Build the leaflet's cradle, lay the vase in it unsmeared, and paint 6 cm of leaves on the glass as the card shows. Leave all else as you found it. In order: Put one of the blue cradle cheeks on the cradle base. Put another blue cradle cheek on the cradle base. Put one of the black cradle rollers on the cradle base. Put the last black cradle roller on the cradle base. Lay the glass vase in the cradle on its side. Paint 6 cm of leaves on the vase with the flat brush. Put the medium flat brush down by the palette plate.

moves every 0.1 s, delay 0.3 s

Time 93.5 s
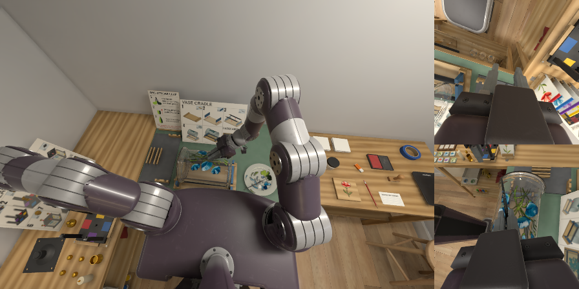C560 R492676336425564484487508599009e540573327 L401713280500600501400500492036e387588283 E506560

R504504521484522504500
R504503516488517504500
R503502509492511502500
R502500504496506501500
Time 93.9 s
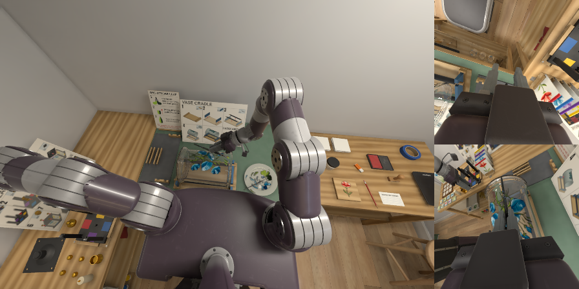C560 R494677345419559496520533592009e543577329 L401713280500600501400500492036e387588283 E506560

R501500501
hold
hold
hold
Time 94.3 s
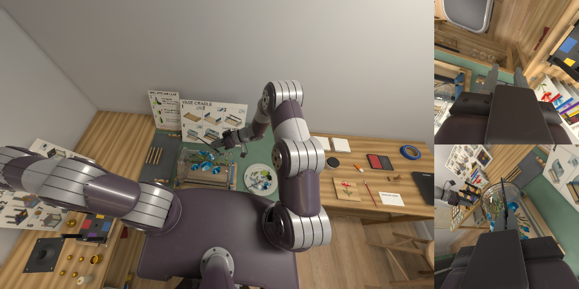C560 R494678351417556503534546582009e545580330 L401713280500600501400500492036e387588283 E506560

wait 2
R502498498
hold
R501499498
hold
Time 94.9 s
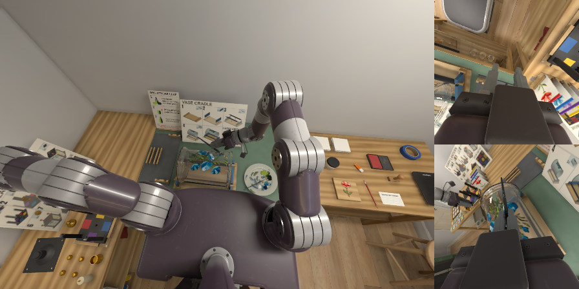C560 R495678351417556503534546582009e545580330 L401713280500600501400500492036e387588283 E506560

hold
R501501499501501499500
R501503499
R501503499501500499500
R501503499
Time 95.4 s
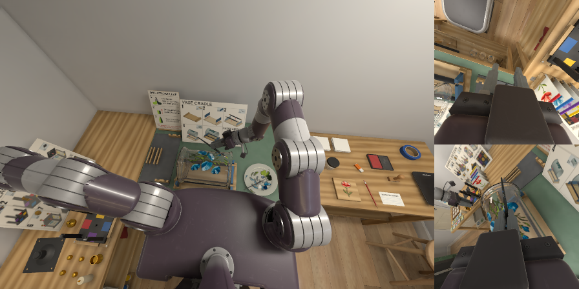C560 R495679350418556504535545582009e545580330 L401713280500600501400500492036e387588283 E506560

R501502499
R501502498
R501502498
R500502498
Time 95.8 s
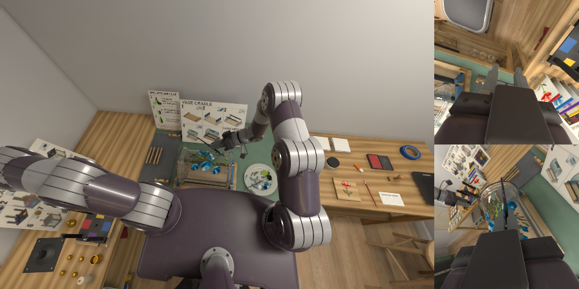C560 R494680351418557504535544583009e545581331 L401713280500600501400500492036e387588283 E506560

R498500495502497501500
R496499492505494502500
R495498489507490503500
R494496487509486504500
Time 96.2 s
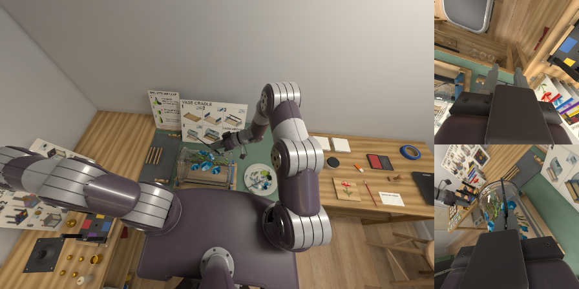C560 R494681350418557504534543584009e544582331 L401713280500600501400500492036e387588283 E506560

R493496485511484505500
R493496483512482505500
R494497481512481505500
R495497480513480506500
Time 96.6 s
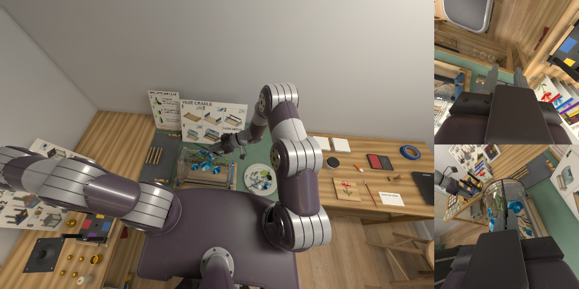C560 R491680345415553495515533593009e543583331 L401713280500600501400500492036e387588283 E506560

R498498479514479506500
R500499479514478506500
R502501480514477506500
R504502480515477506500
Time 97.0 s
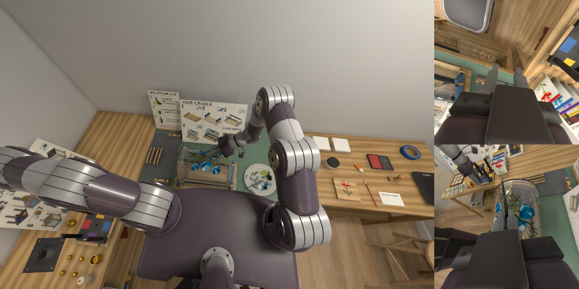C560 R489679337415548479484513598009e541585331 L401713280500600501400500492036e387588283 E506560

R506503481515478506500
R507504483514479505500
R504505491508487503500
R499504499
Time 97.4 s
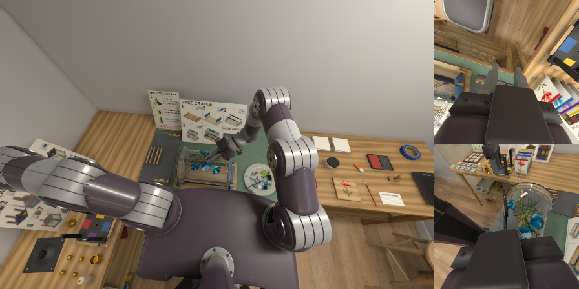C560 R490680328421548462452490587009e540587332 L401713280500600501400500492036e387588283 E506560

R498499501
R500495500500500500500
R501492499
R502490498501500500500
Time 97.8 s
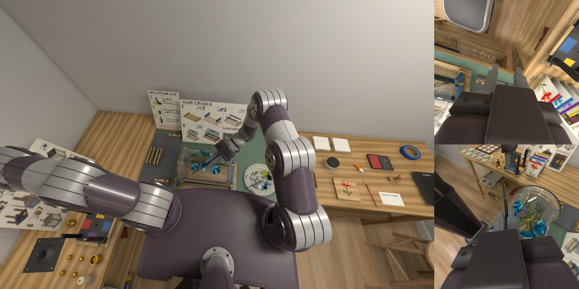C560 R490682327424549457443482580009e538588332 L401713280500600501400500492036e387588283 E506560

R507488498503500501500
R513486499506501503500
R526485498510501504500
R538486497513501505500
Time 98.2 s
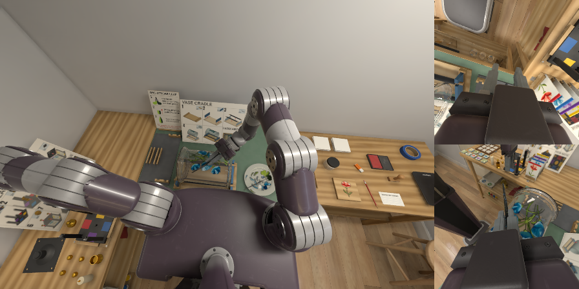C560 R491678327424549458443480580009e540584331 L401713280500600501400500492036e387588283 E506560

R546489496516501505500
R550492496518501504500
R551495496518501502500
R551498497518501500500
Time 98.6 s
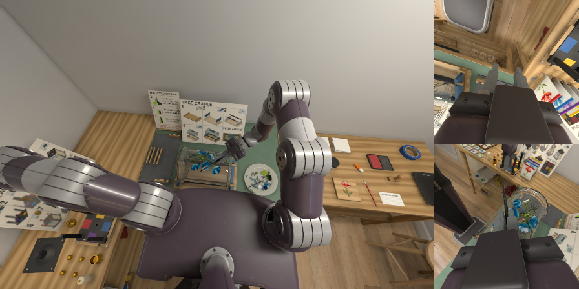C560 R506672326420551469447462576009e553576328 L401713280500600501400501492036e387588283 E506560

R552502497519500498500
R553505496519500496500
R553509496518499494500
R553512497517499492500
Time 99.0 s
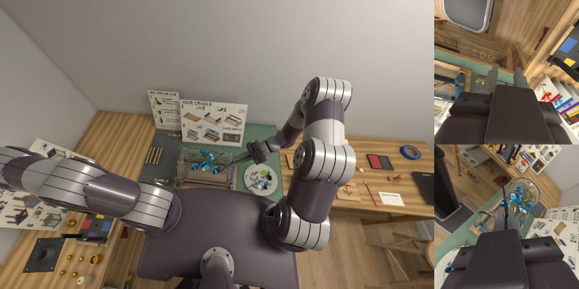C560 R527672325418556486449441563009e572572322 L401713281500600501400501492036e386588283 E506560

R553517497516499490500
R552521496516498488500
R550525497514497485500
R548529497512497483500
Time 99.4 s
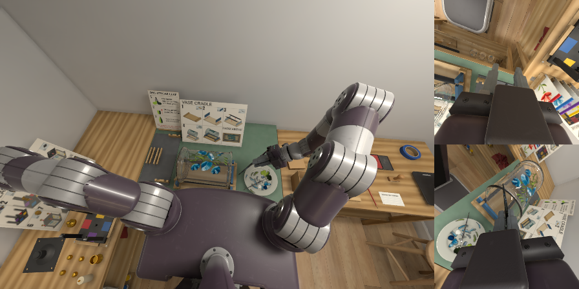C560 R547676324423564500444433548009e584571315 L401713281500600501400501492036e386588283 E506560

R545533497511496482500
R542538496509495481500
R539543496506494480500
R534546497503493479500
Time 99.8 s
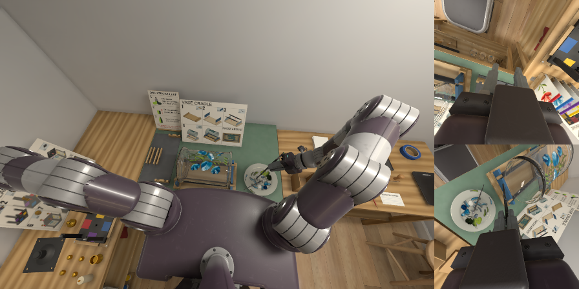C560 R570689323440579512426439530009e597575307 L401713281500600501400500492036e386588284 E506560

R528548497500493478500
R523549497498493478500
R518548496496492480500e492535519 Le501500500
R513544496495492483500
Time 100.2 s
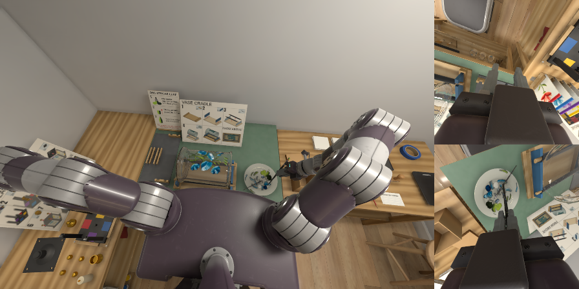C560 R584708322463592512410462519009e599587308 L401713281500600501400500492036e386588284 E506560

R508535497494494487500
R505524499496496490500
R502512499
hold
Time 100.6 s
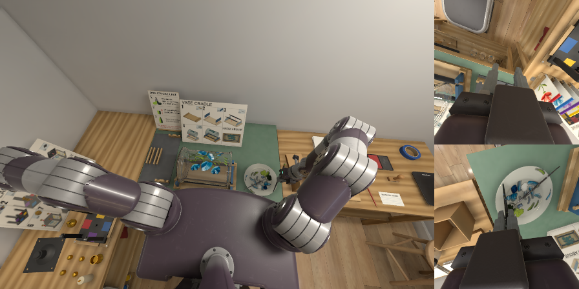C560 R589727320485599503402485510009e595601314 L401714280500600501400500492036e386588283 E506560

R501500500
R501500500499500500500
hold
R500500500500500500500
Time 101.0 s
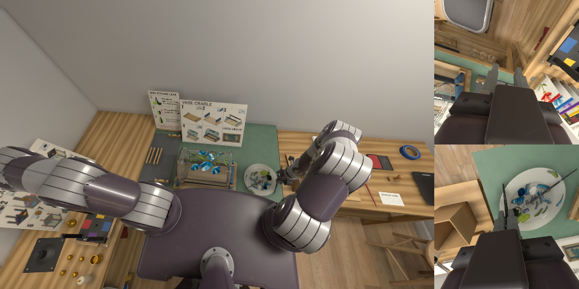C560 R590730320490599501401490509009e593604315 L401714281500600501400500492036e387588284 E506560

hold
R500499499
hold
R501500499500500500508
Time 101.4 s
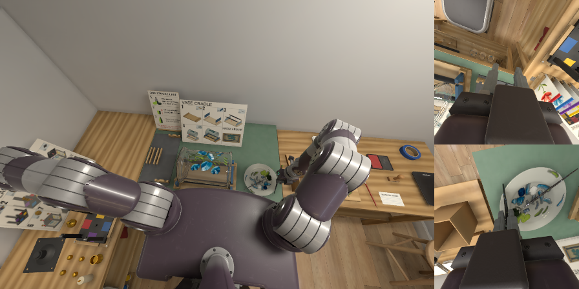C560 R590731320490599501401490509009e593604315 L401714280500600501400500492036e386588283 E506560

R500503500
R500506501
R500510502
R499513503
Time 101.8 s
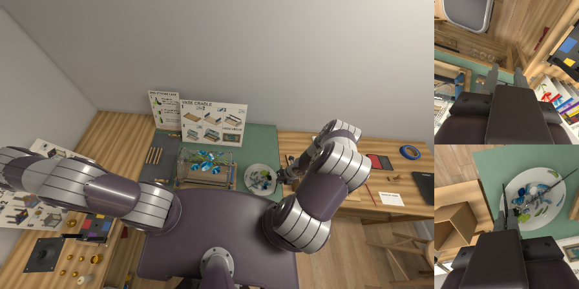C560 R590731320490599500401490509009e593605316 L401714281500600501400500492036e386588283 E506560

R499514506
R500513508
R500512508
R500512507
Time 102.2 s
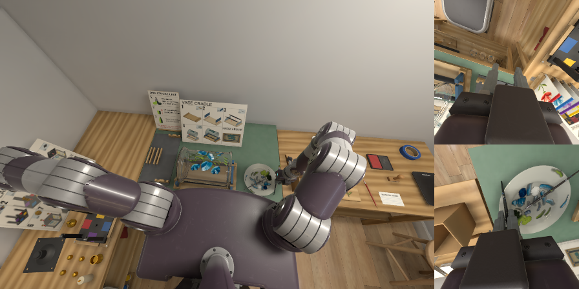C560 R589737322490599500401490509009e592610317 L401714281500600501400500492036e386588283 E506560

R500512505
R500511503
R500509502
R499507501
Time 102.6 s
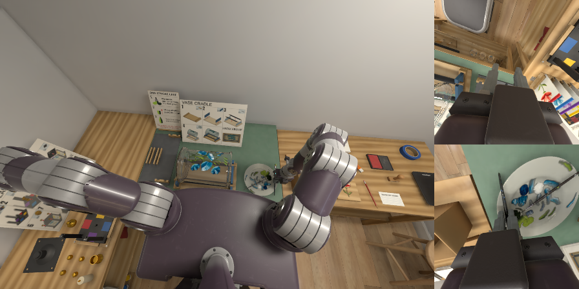C560 R589741325490599500401490509009e592614320 L401714281500600501400500492036e386588283 E506560

R500505501
R500503501
R501501500
hold
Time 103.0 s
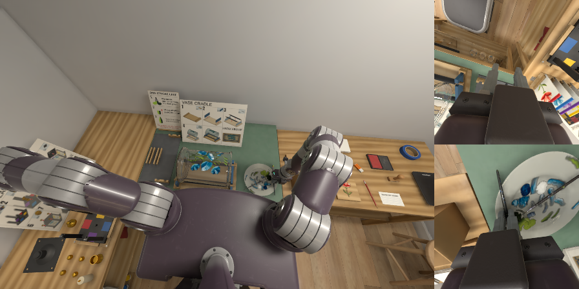C560 R589746326490599500401490509009e592619320 L401714281500600501400500492036e386588283 E506560

hold
hold
hold
hold
R500500500
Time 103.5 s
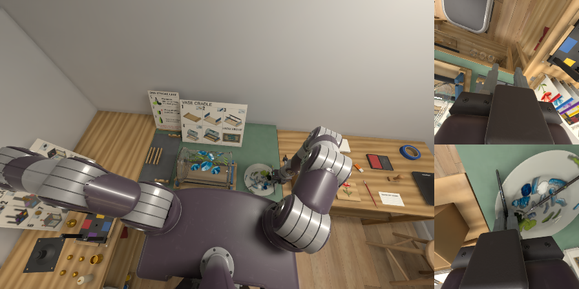C560 R589746326490599501401490509009e592620320 L401714281500600501400500492036e386588283 E506560

hold
R500500500
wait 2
R500499499500500500510
R500499499500500500506
R500500500
hold
R500499499
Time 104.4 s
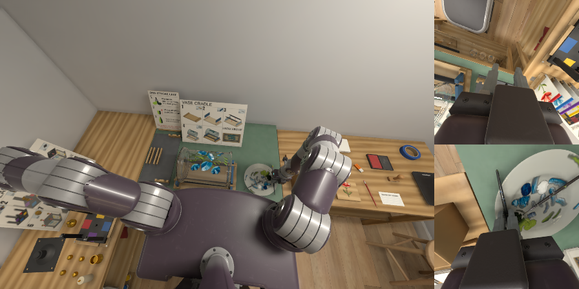C560 R589746326490600500401490509019e591620321 L401714281500600501400500492036e386588283 E506560

R501494499
R502487499500500500509
R503479499
R503472499500500500507
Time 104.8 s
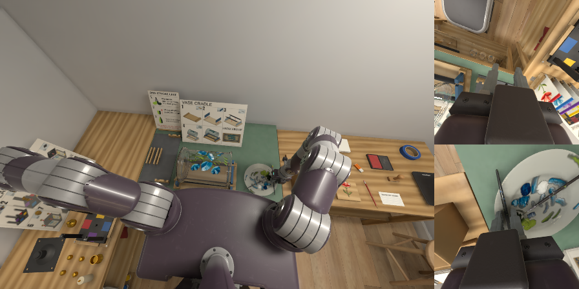C560 R589746326490600500401490509016e591620321 L401714281500600501400500492036e386588283 E506560

R503469498
R503469498500500501506
R503470498
R502472498
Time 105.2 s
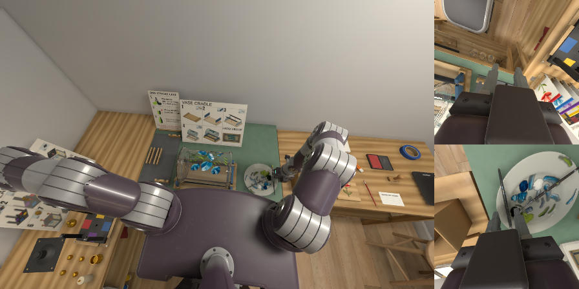C560 R590736326490600501401490509032e592608320 L401714281500600501400500492036e386588283 E506560

R502479498
R501486498
R500493498
R500498499500500500503
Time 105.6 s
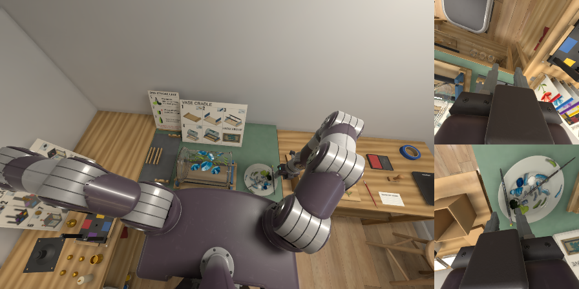C560 R591724326490599501401490509038e594597320 L401714281500600501400500492036e386588283 E506560

hold
hold
hold
hold
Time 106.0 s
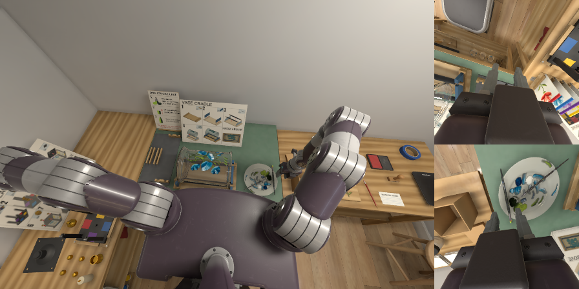C560 R591721326490599501401490509041e594595320 L401714281500600501400500492036e386588283 E506560

hold
hold
hold
hold
hold
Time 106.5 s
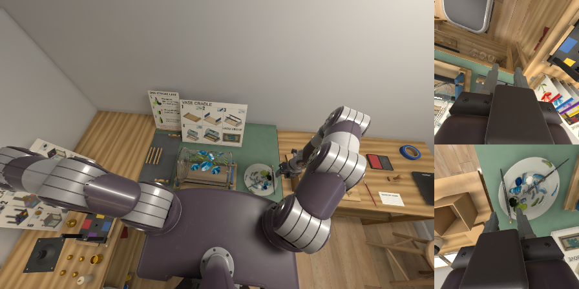C560 R591721326490599501401490509041e594595320 L401714281500600501400500492036e386588283 E506560

hold
hold
hold
hold
